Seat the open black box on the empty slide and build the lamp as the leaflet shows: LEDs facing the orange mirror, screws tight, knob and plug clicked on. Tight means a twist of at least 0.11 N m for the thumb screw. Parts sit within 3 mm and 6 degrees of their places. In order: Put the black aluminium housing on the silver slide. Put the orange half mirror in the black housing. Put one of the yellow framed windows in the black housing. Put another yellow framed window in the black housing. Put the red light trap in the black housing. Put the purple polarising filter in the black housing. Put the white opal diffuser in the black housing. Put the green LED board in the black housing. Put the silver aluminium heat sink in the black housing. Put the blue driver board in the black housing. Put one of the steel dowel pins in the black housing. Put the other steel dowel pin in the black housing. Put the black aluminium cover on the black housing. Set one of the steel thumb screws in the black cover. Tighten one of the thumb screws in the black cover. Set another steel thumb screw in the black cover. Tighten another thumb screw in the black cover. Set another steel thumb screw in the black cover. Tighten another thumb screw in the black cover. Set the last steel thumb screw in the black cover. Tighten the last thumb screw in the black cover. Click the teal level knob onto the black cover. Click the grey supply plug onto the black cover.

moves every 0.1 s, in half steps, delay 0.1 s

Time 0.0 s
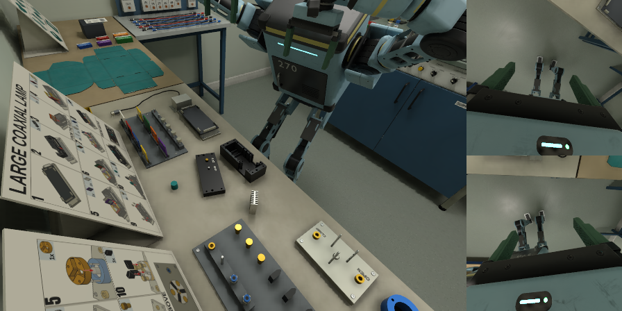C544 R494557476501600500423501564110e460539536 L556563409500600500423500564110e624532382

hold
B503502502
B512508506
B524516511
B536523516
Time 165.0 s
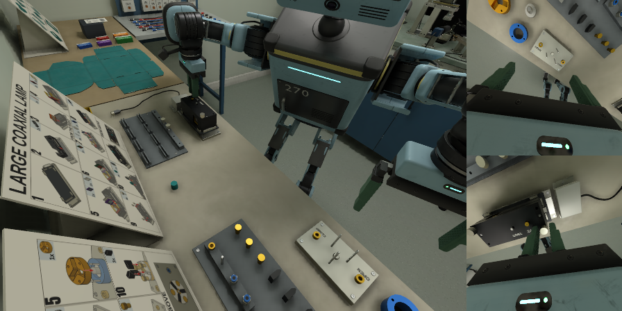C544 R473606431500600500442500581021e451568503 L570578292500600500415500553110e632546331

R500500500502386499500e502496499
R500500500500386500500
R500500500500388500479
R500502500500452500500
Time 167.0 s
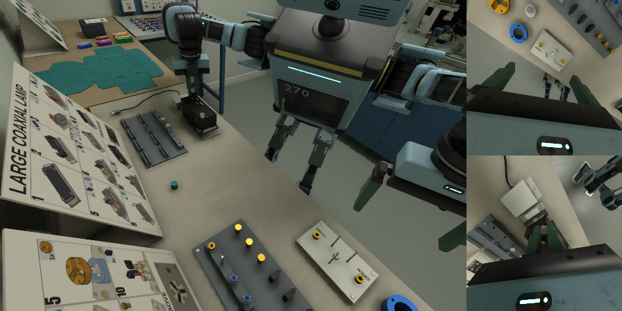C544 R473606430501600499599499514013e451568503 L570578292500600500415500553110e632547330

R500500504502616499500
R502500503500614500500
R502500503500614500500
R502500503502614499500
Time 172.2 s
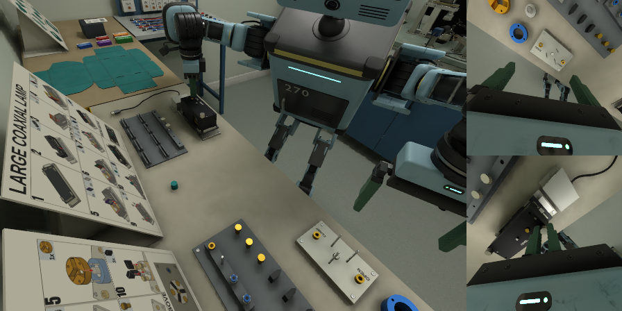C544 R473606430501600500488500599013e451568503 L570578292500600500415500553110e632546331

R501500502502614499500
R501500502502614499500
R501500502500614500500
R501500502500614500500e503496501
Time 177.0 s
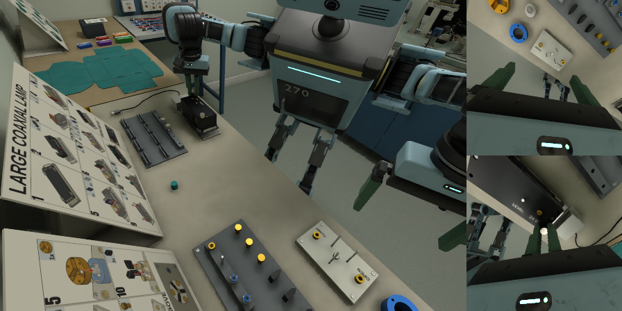C544 R473606431501600500401501514013e451568503 L570578292500600500415500553110e632546331

R500500500500616500500
R500500500500616500500
R500500500500614500500
R500500500501614502500
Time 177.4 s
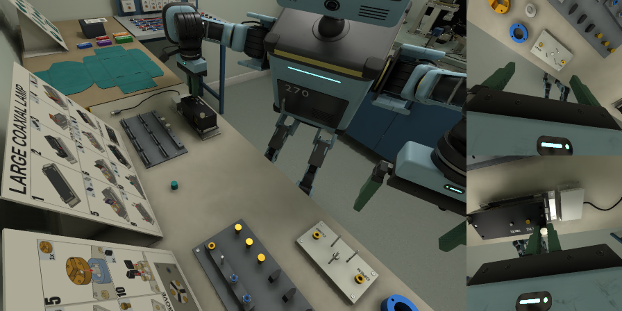C544 R473606430501600500445501584013e451568503 L570578292500600500415500553110e632547331

R501500502501614502500e502494503
R499500503500614500500
R499500503500614500500
R499500503500616500500
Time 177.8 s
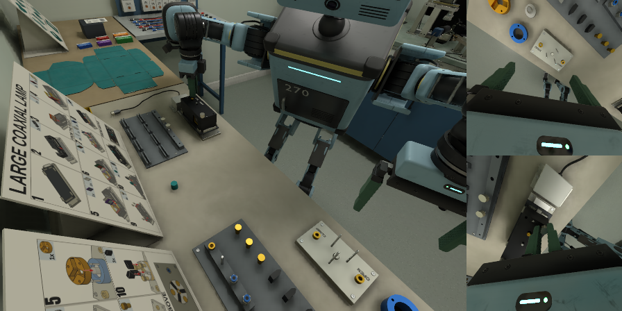C544 R473606430501600500527500596013e451568503 L570578292500600500415500553110e632546331

R499500503501616502500
R499500503503614501500
R501500502502614499500e503494501
R501500502500614500500
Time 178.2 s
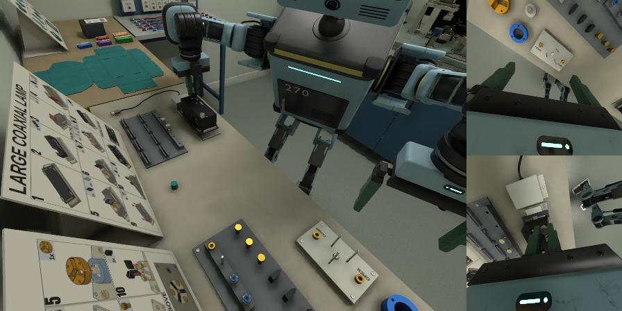C544 R473606430501600500590499543013e451568503 L570578292500600500415500553110e632546331

R502500503500614500500
R502500503502616499500
R502500503502616499500
R501500502502616499500
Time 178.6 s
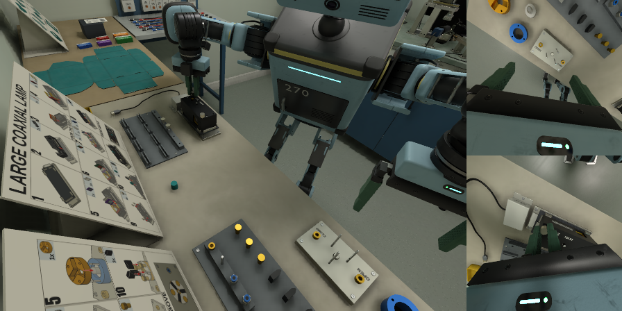C544 R473606430501600500592499461013e451568503 L570578292500600500415500553110e632546331

R501500502500616500500e503496501
R501500502501616502500
R498500501501616502500
R498500501502598499500
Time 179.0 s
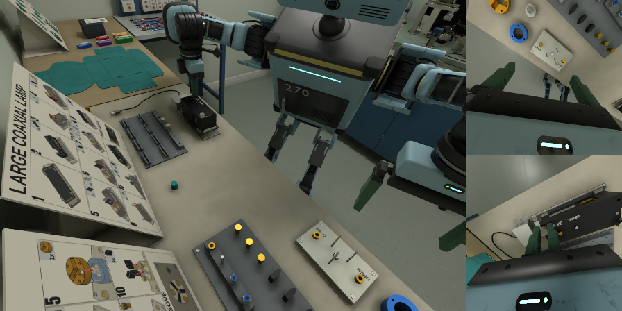C544 R473606431501600500541499409014e451567503 L570578292500600500415500553110e632546331

R498500501500556500500
hold
hold
R499500503502534499500
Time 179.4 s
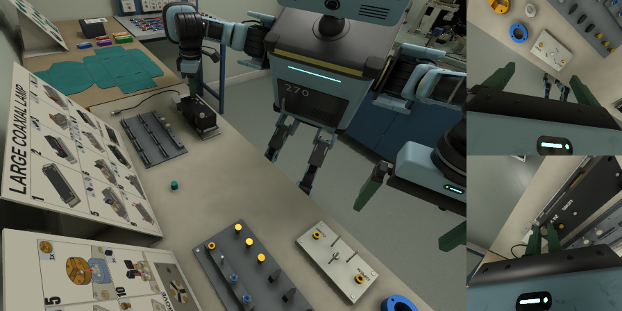C544 R473606430501600500496500400013e451568503 L570578292500600500415500553110e632546331

R499500503502568499500
R501500502500580500500e501494502 Le501500502
R501500502500582500500
R499500503500584500500
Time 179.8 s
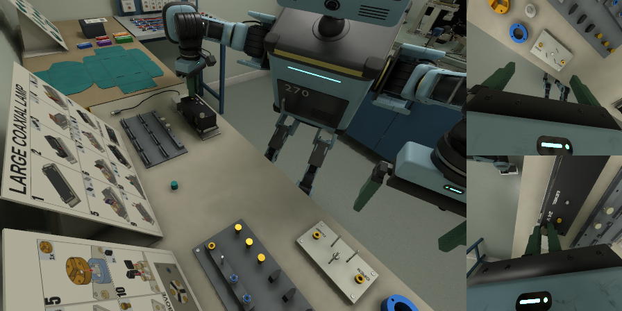C544 R473606430501600499452500412014e451567503 L570579292500600500415500553110e632546331

R499500503502578499500
R501500502502548499500
R501500502502518499500
hold
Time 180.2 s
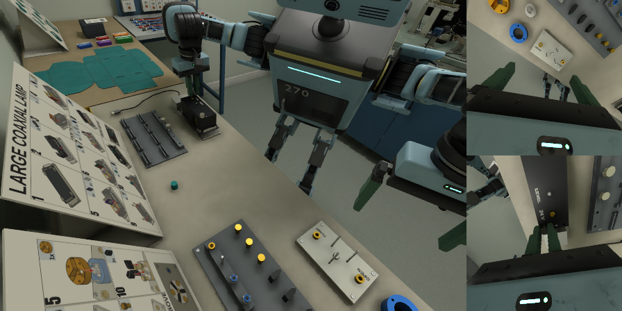C544 R473606430501600500419501441013e451567503 L570578292500600500415500553110e632546331

hold
R501500502500500500514
hold
hold
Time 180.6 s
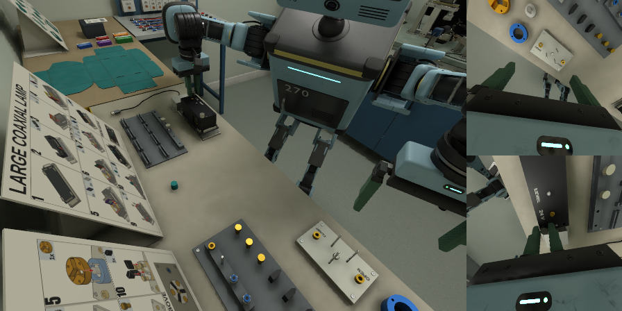C544 R473606431501600500419501442025e451567504 L570578292500600500415500553110e632546331

hold
R500482500
R500454500
R497450490500478500500
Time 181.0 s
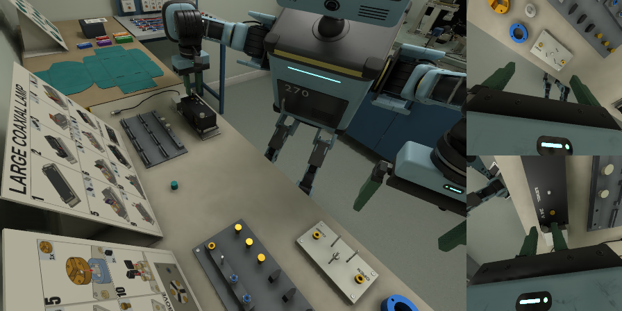C544 R473603431501600500419501442027e451567503 L570578292500600500415500553110e632546331

R487476473500440500500
R479500464503412501500e492486466
R476508458501404502500e493486467
R479506459500402500500
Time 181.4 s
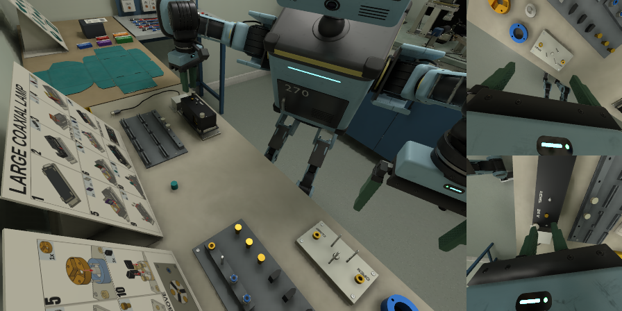C544 R470599425501600501454501411027e450564498 L570578292500600500415500553110e632546331

R479506459500402500500
R477506460500402500500
R477508460500402500500
R479508459500402500500e496494465
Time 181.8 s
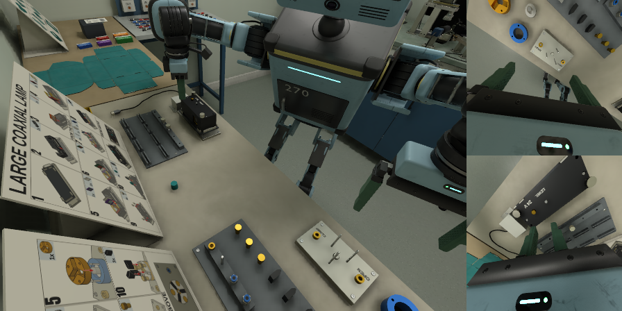C544 R465600416500600501525501403027e448563490 L570578292500600500415500553110e632546331

R479506459500402500500e497492467
R477504460500402500500e497496467
R479506459499402498500e497502467
R478508457499402498500e498502464
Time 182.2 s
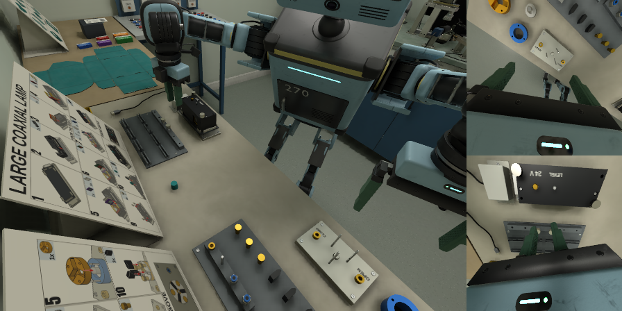C544 R461602407500600501583501444027e447562483 L570578292500600500415500553110e632546331

R478508457498402501500e499502466
R482518464498414501500
R485538474500434500500
R488546484500458500500
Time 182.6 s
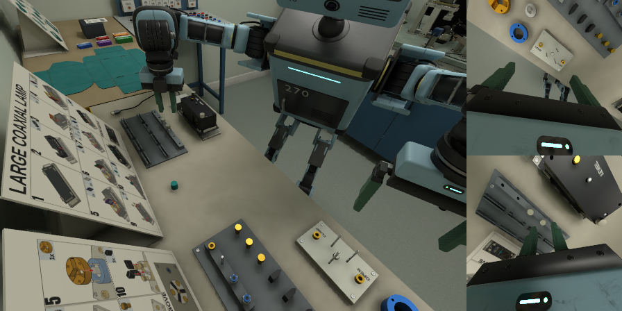C544 R456605399500600500600500508027e447563475 L570578292500600500415500553110e632546331

R496540493500480500500
R499524498
hold
hold
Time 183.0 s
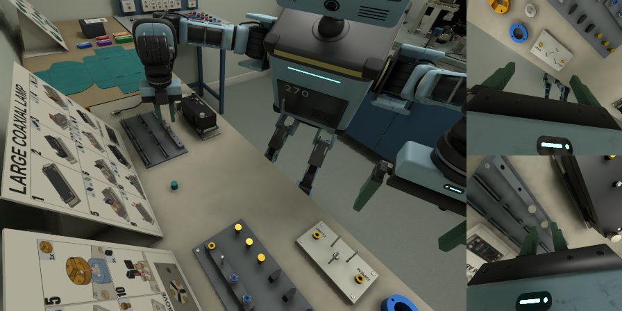C544 R455612397500600500598500521027e447566474 L570578292500600500415500553110e632546331

hold
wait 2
R501522502
R501540502500502500500
R500534500
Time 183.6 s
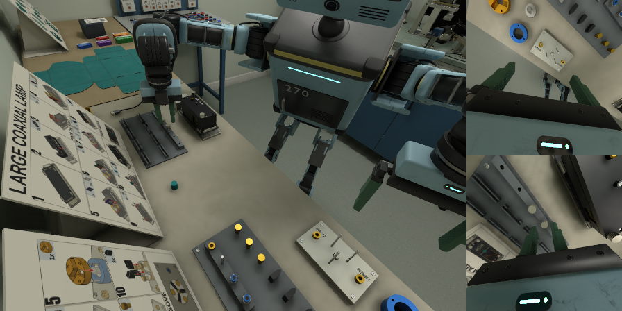C544 R455614398500600500598500521027e447567474 L570578292500600500415500553110e632546331

R500518500500500500473
hold
hold
R500500500
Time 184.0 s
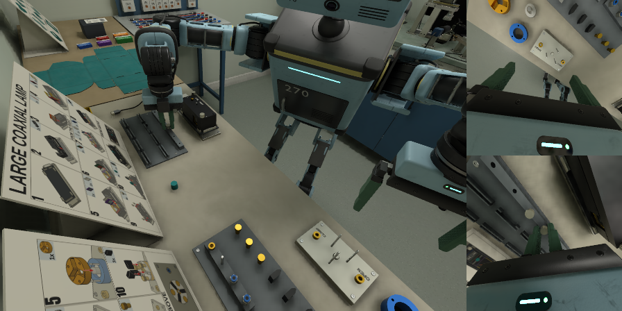C544 R455619398500600500598500520014e446569474 L570578292500600500415500553110e632546331

R500496500
R500470500
R500436500e503474498
R503406501500496500500e504462495
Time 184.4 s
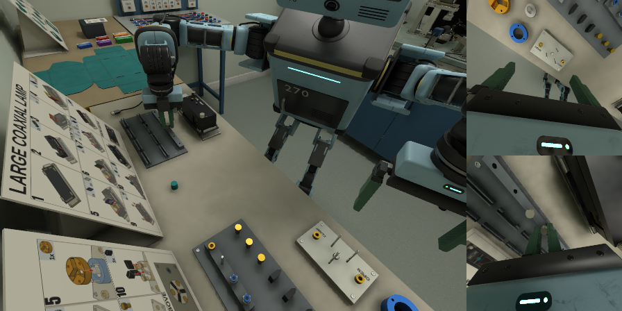C544 R455617398500600500598500520013e446568474 L570578292500600500415500553110e632546331

R507396500500486500500e506458490
R520426502500454500500
R533466504500420500500
R541492507502400499500
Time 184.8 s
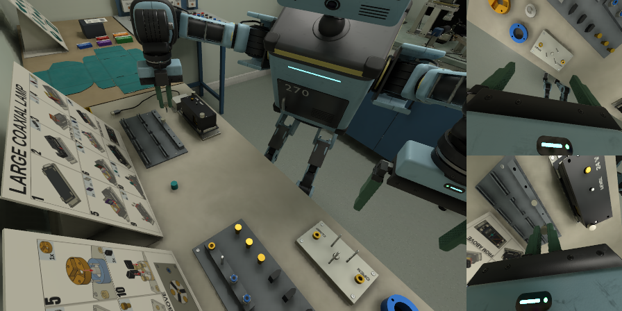C544 R457598398500600499596500529013e447560473 L570578292500600500415500553110e632546331

R542496506502396499500
R543496507502396499500e501496497
R543496507500394500500
R544496505500394500500
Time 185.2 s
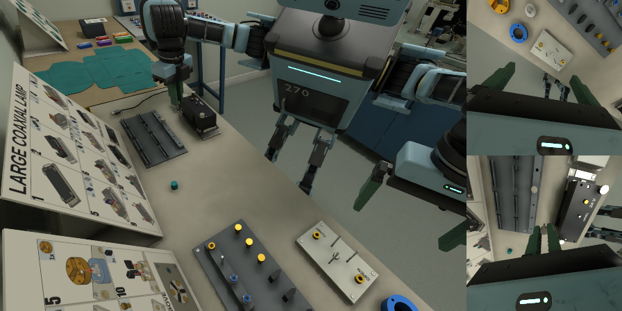C544 R466596399500600500543500590013e447561472 L570578292500600500415500553110e632546331

R542496506502394499500
R542498506502394499500
R542498506502394499500e502496487
R543496507500394500500
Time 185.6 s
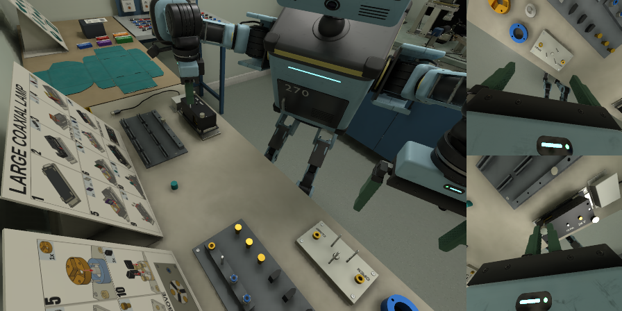C544 R476595401500600500466500594013e447562470 L570578292500600500415500553110e632546331

R543494507500394500500
R543496507503394501500
R542500506503396501500e502498480
R540508505500404500500
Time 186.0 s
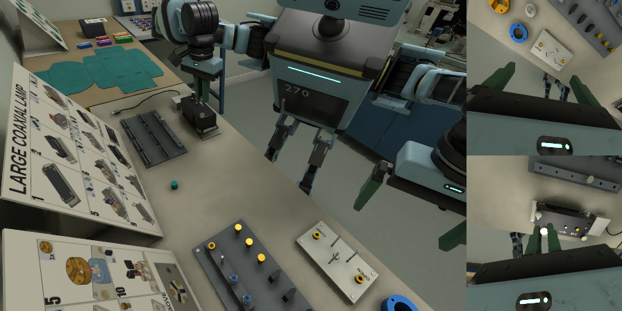C544 R485594402500600500409500542013e448562467 L570578292500600500415500553110e632546331

R534516503500418500500
R520522502502450499500
R507524500
R500516500500498500500
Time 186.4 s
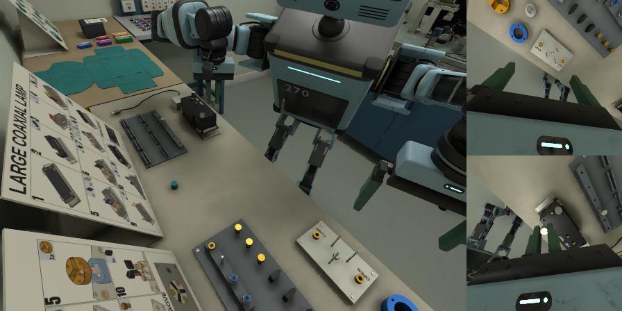C544 R492597403500600500401500485013e448563463 L570578292500600500415500553110e632546331

hold
hold
hold
hold
R498506501499462498500
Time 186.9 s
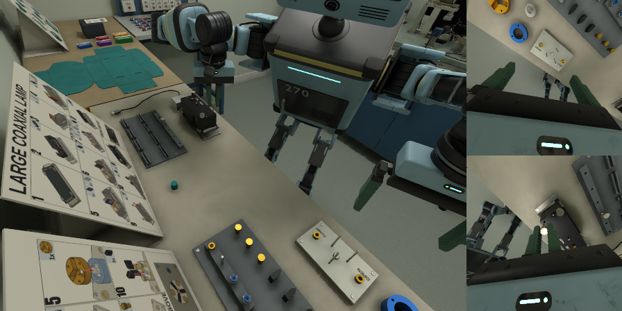C544 R492599403500600500401500484013e448564464 L570578292500600500415500553110e632546331

R498510501498432497500
R500508500499450498500
R500502500500482500500
hold
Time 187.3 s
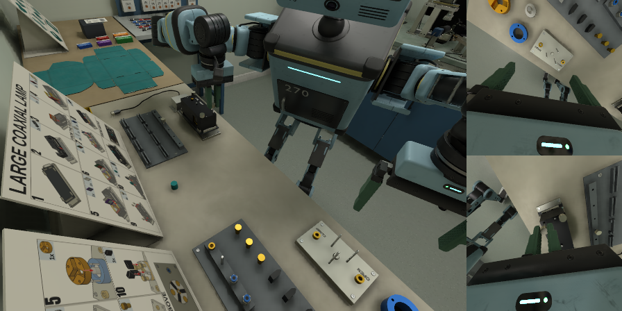C544 R492601403501600499411501454013e447567464 L570578292500600500415500553110e632546331

R500500500
hold
R500508500e499496505
R500516500
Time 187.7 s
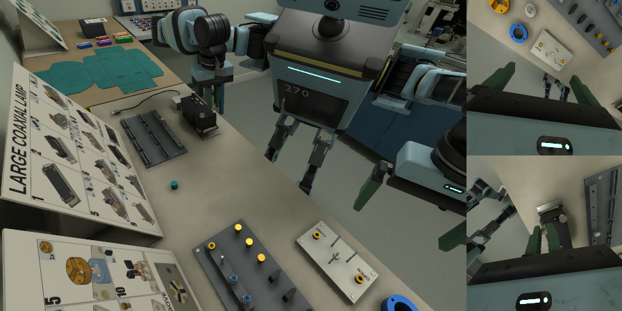C544 R492601403501600499412501453013e447567464 L570578292500600500415500553110e632546331

R500520500
R500524500
R500518500
R500510500
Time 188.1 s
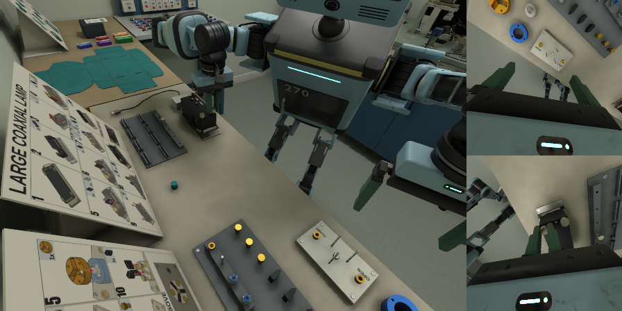C544 R492605403501600499412501453013e447568465 L570578292500600500415500553110e632546331

hold
hold
R500504500500550500500
R500504500500600500500
R500504500500618500500e501488502
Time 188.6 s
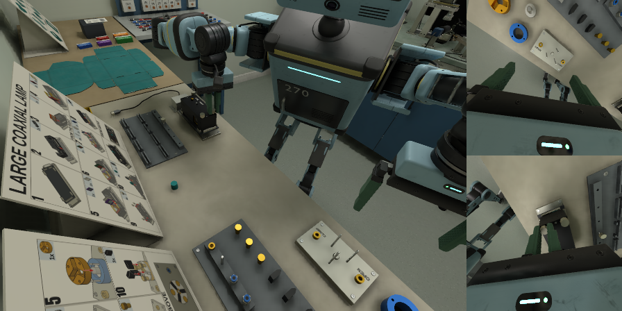C544 R492606403501600499406501465013e447568465 L570578292500600500415500553110e632546331

R500504500499620498500
R500504500499622498500
R500504500501622497500e499492503
R500504500501622497500
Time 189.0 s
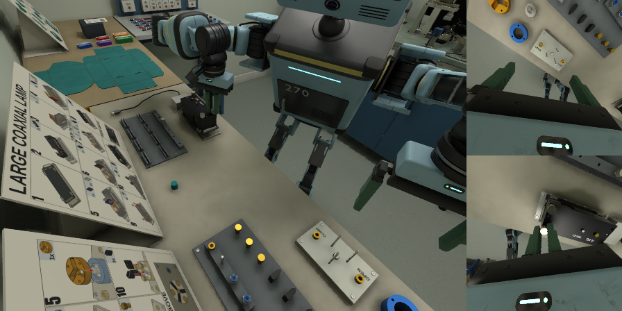C544 R492606403501600499414501550013e447566466 L570578292500600500415500553110e632546331

R500504500501622497500
R500504500501622497500e502490503
R500504500499622498500
R500504500500622500500
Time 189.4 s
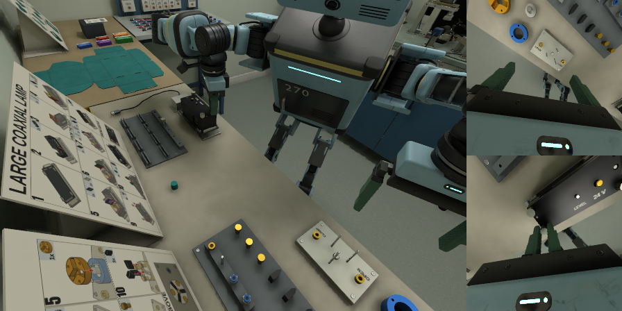C544 R492606403501600499485501599013e447564466 L570578292500600500415500553110e632546331

R500502500502622499500e501490502
R500502500501622497500
R500502500499622498500e501488506
R500502500500622500500
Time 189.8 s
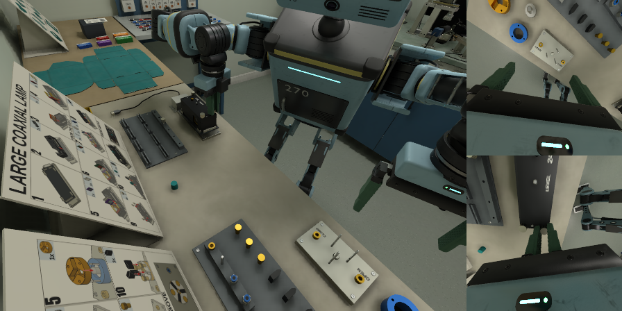C544 R492606403501600499568500573013e448562467 L570579292500600500415500553110e632547331

R500502500502622499500
R500502500501620497500e502488503
R500502500499620498500
R500502500500620500500
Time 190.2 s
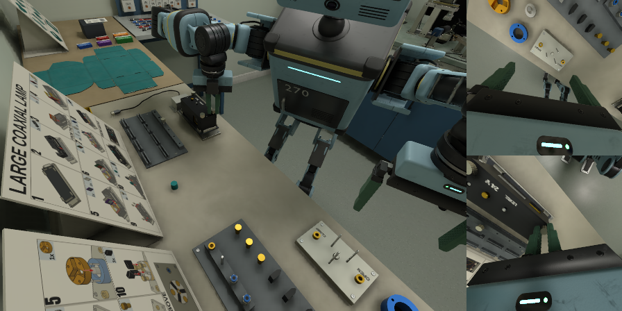C544 R492606403501600499600499492013e448560467 L570578292500600500415500553110e632546331

R500502500501620497500e502490503
R500502500501620497500
R500502500502622499500
R500502500500622500500e503488501
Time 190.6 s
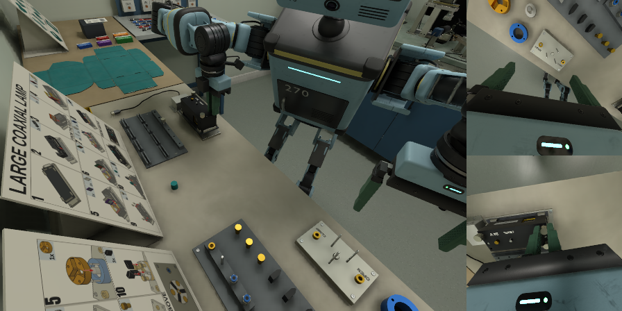C544 R492606403501600499556499417013e448558468 L570578292500600500415500553110e632546331

R502502499499620498500
R502502499501620497500
R502502499501604497510e502488503
R502502499500522500508
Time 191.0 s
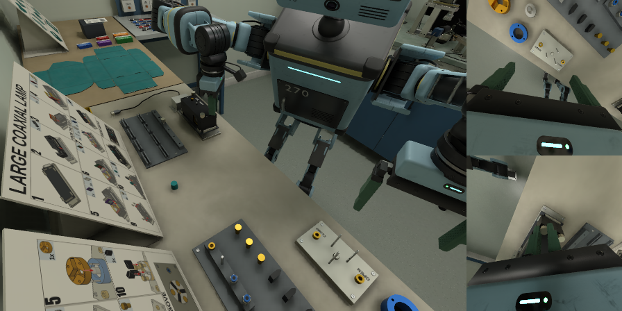C544 R492606403501600499470500405013e449556468 L570578292500600500415500553110e632546331

R500500500498432501500
R500500500500388500500
R500500500500378500500e497510499
R500500500498378501500
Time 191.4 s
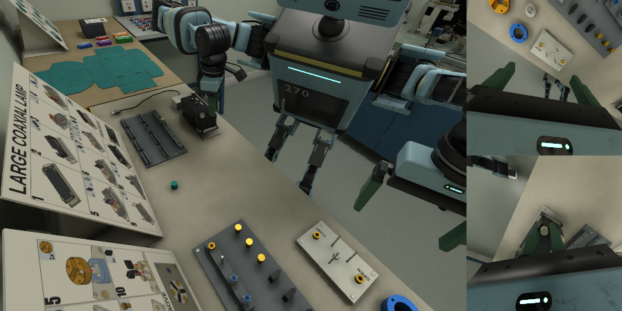C544 R492606403501600499495499400021e449557468 L570578292500600500415500553110e632546331

R500500500498380501500
R500500500501380502500e498508497
R500500500501378502500
R500500500498378501500
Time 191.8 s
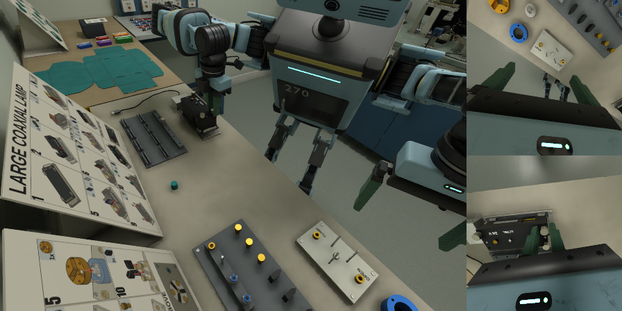C544 R492606403501600499575499434021e448559468 L570578292500600500415500553110e632546331

R500500500498380501500e499510498
R498500501500380500500
R500500500500380500500
R500502500500380500500e498506501
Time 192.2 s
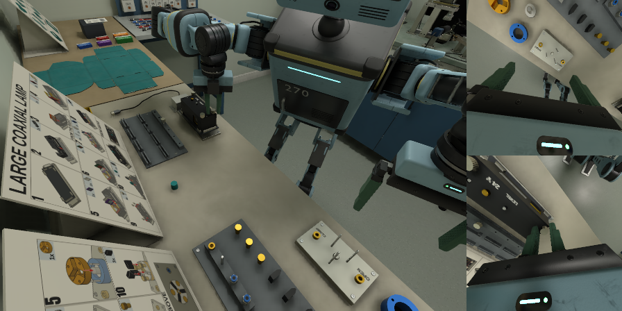C544 R492606403501600499598499518021e448561467 L570578292500600500415500553110e632546331

R500500500499378503500
R500498500499378503500
R500500500500380500500
R499500498500380500500e499508498
